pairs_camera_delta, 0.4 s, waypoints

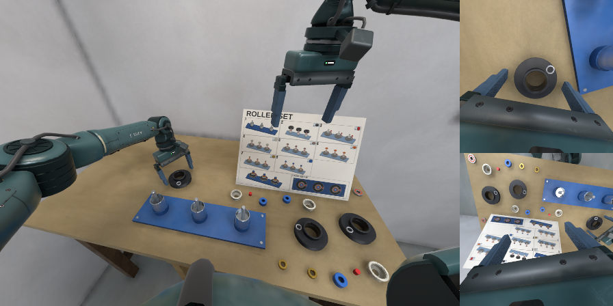R 155 -74 328, 0 79 61, -99 10 -12, 110. L -209 84 627, 16 86 49, -66 46 -60, 110. Base. Camera 492, 0 -79 -61

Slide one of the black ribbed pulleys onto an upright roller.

L: position x=+0 y=+17 z=+13 | base forward=+0 left=+0 turn_left=+0.0
